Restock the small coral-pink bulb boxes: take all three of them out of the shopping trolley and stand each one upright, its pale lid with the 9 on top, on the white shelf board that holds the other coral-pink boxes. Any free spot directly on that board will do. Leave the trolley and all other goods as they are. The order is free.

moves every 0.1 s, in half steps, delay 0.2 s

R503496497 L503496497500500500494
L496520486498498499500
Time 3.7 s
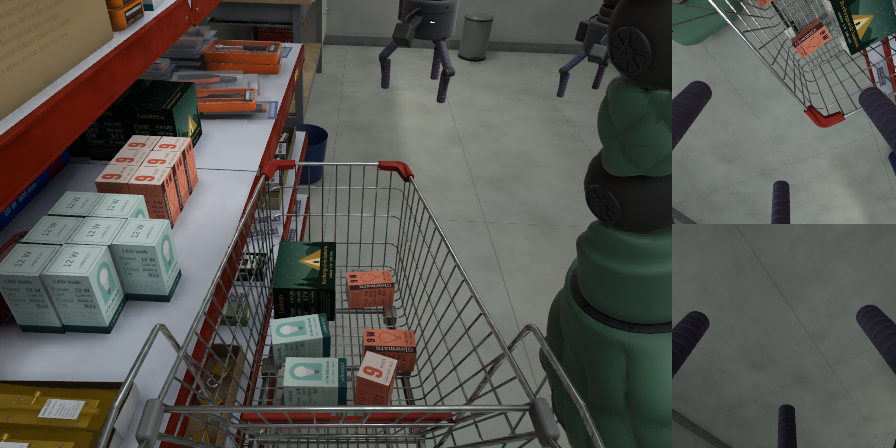C537 R629595486500600500400500505102e677498422 L538578450500600500400500506102e560485371

L487554473494494498500
R501498498 L477592456491488495500
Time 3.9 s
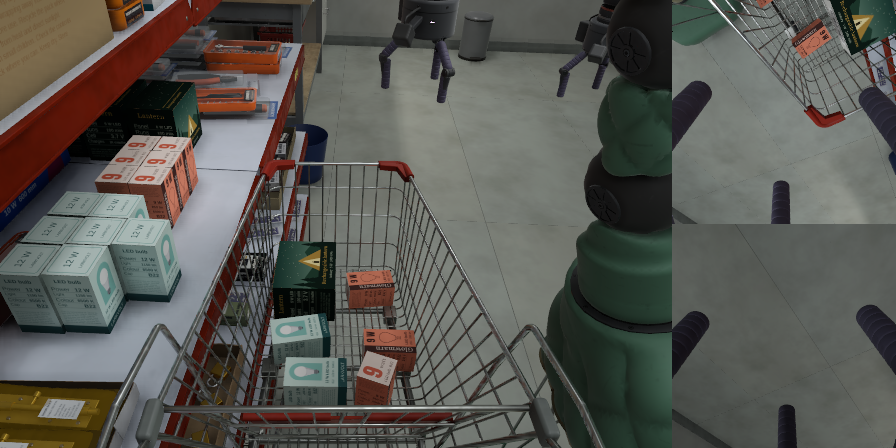C537 R629595486500600500400500505102e677498422 L537579450500600500400500505100e560485371

L470614447488484495500
L466624438487482494500
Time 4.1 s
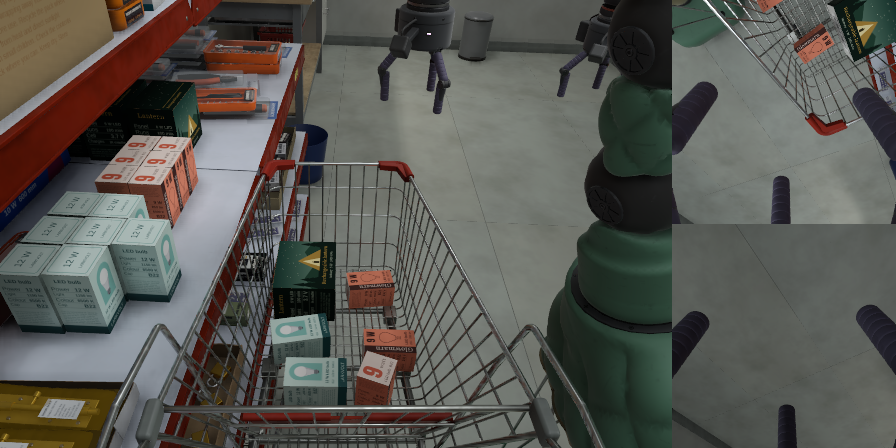C537 R629595486500600500400500505102e677498422 L536584447501600498400501503096e560486372

L465626434485480492500
L463626433487476491500
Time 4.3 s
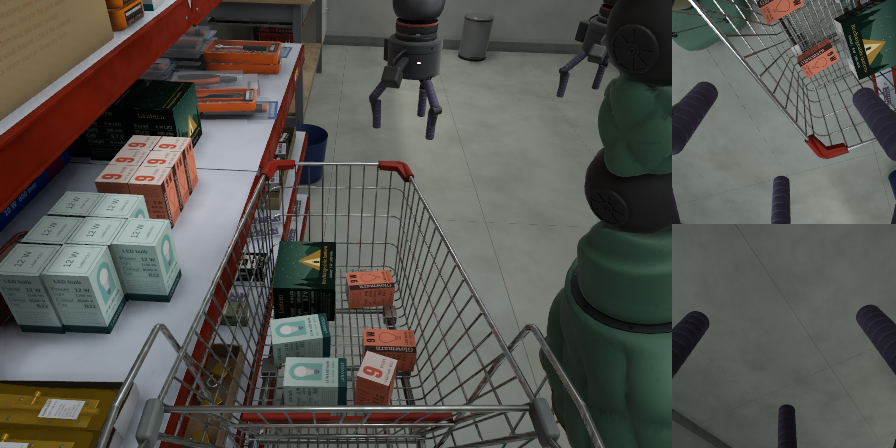C537 R629595486500600500400500505102e677498422 L532598441504600493400504497096e557487378

L464626431485474490500
L467626431485472490500
